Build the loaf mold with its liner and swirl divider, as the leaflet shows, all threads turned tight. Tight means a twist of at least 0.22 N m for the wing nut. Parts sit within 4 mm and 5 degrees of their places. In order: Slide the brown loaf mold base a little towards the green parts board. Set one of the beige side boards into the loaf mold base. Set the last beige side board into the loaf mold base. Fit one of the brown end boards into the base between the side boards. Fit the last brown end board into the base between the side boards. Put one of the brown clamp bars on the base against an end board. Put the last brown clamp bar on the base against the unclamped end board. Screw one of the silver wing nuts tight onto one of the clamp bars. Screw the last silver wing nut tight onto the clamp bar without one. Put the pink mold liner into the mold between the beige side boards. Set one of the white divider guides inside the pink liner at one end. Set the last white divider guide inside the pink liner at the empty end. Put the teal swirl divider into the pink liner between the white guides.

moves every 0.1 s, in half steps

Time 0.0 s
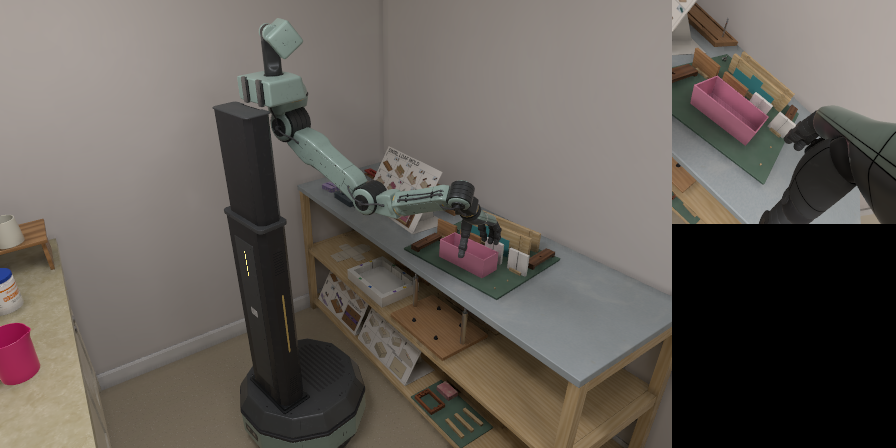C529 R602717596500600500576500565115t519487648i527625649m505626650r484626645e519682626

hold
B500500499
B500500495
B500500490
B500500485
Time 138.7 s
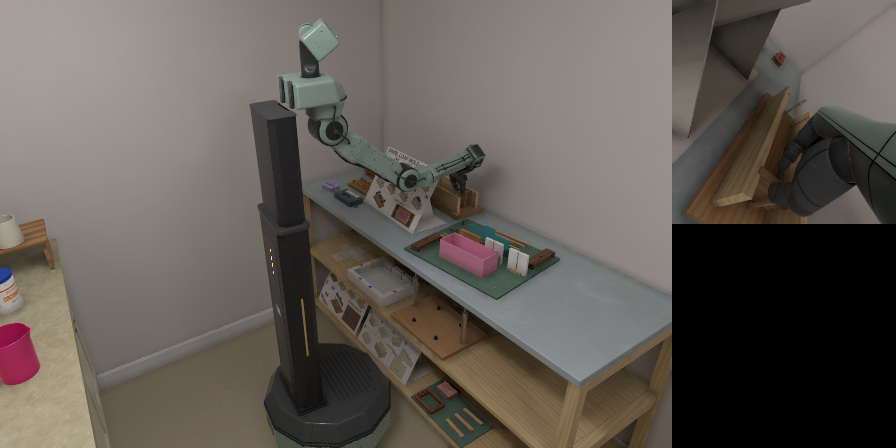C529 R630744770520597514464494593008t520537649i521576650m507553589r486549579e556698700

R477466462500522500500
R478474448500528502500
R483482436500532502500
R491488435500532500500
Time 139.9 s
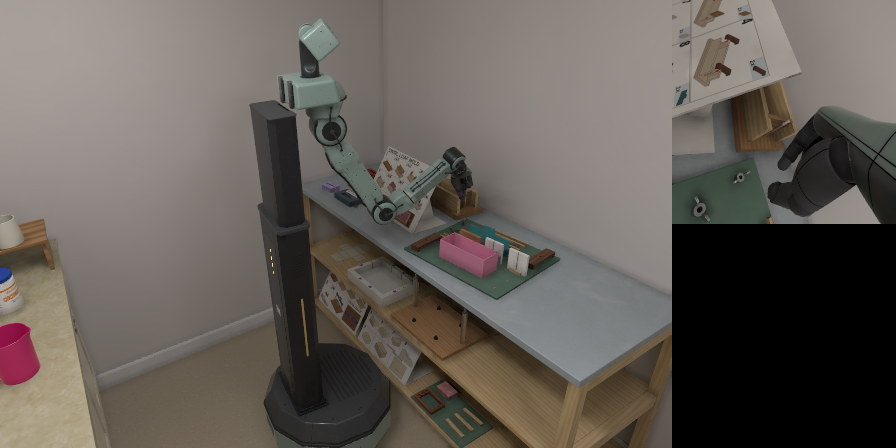C529 R623734726525597497533494594009t520536649i521576650m508553590r486549579e531722680

R490500383498552498500
R490506379496554500500
R492514383496552500500
R494532399496546500500
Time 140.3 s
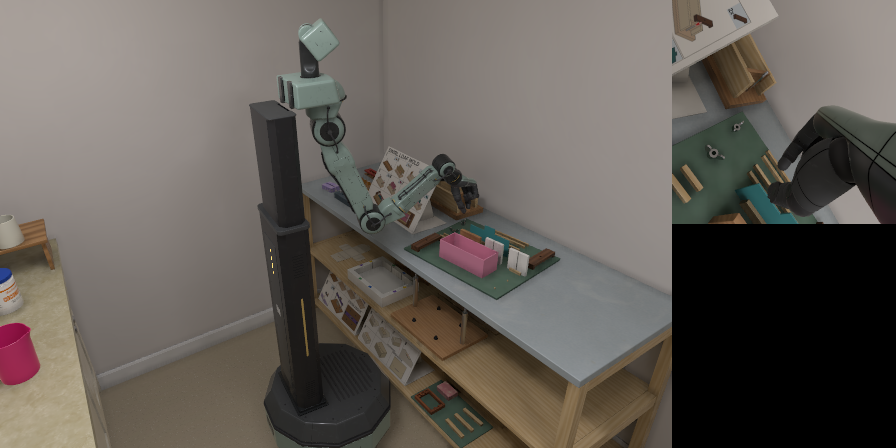C529 R621735700523596487567494574009t520536649i521576650m508553590r486549579e520728673

R494546423496536500500
R497548458496520500500
R499538486
R500522498498502500500
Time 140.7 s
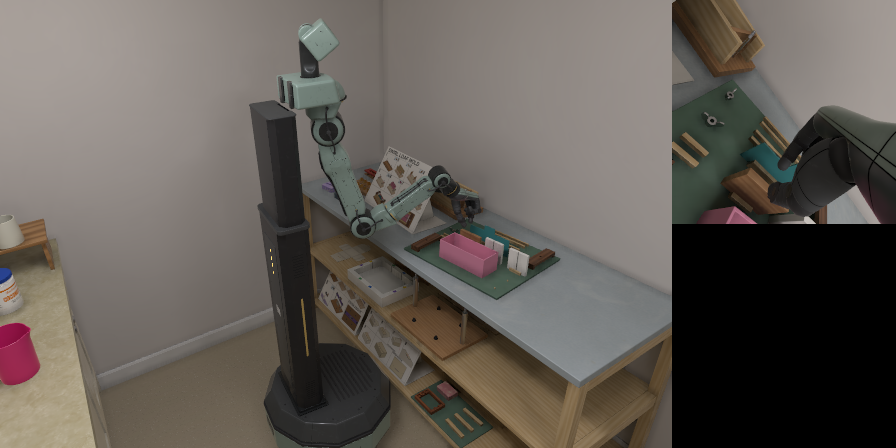C529 R620744688520596482579495561009t520536649i521576650m508553590r486549579e512730671

hold
hold
R500502500
R500512500
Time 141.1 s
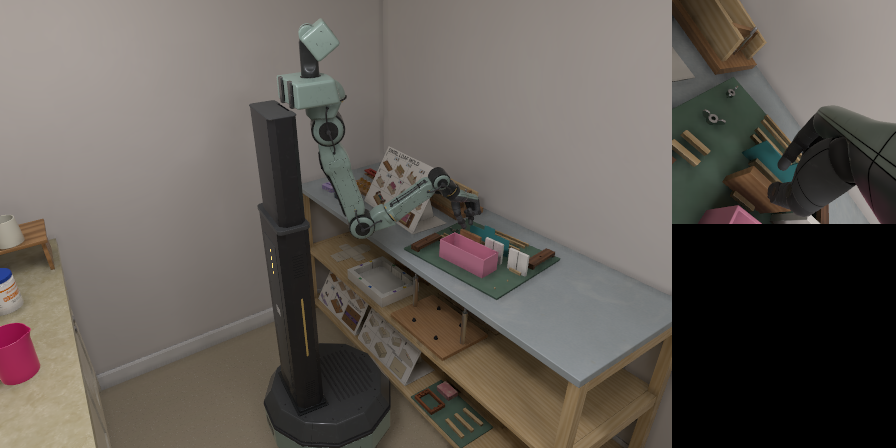C529 R620745688520596481579495561009t520536649i521576650m508553590r486549579e512731671

R500522500
R500532500
R500536500
R500534500
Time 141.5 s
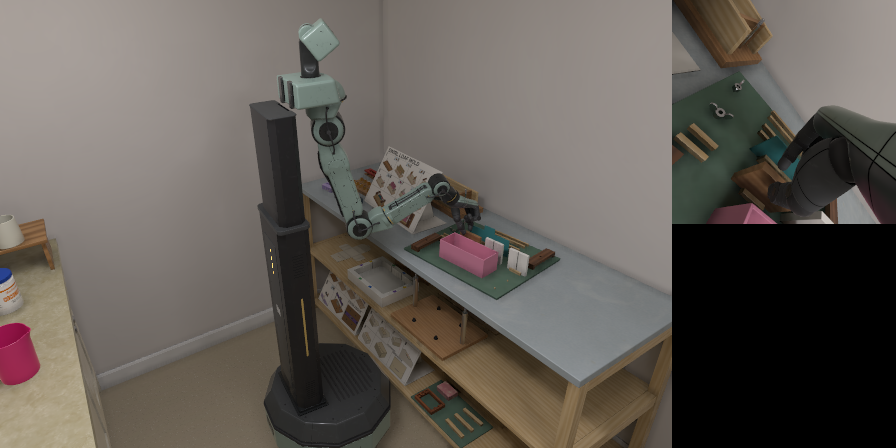C529 R620752688520596481579495561009t520536649i521576650m508553590r486549579e509731671

R500526502
R500514502
R500504500
hold
hold
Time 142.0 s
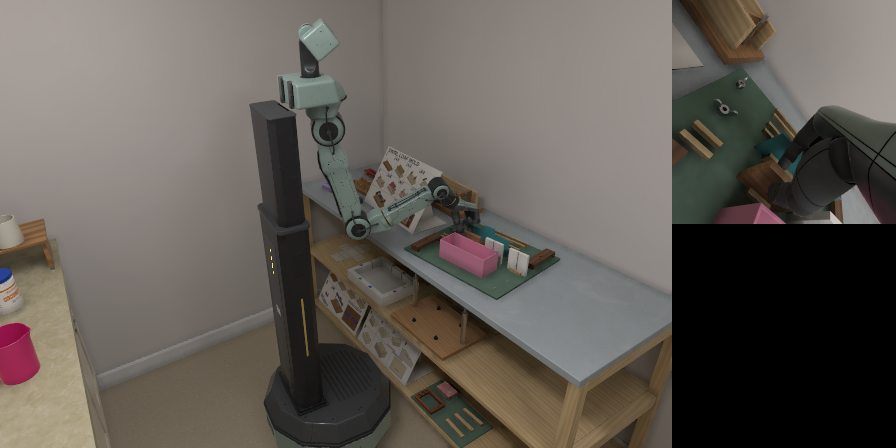C529 R620755688520596481579495561009t520536649i521576650m508553590r486549579e507732671

Rt500504500i500496500
Rt500506500i501495500
Ri501494500
Rt500505500i501494500
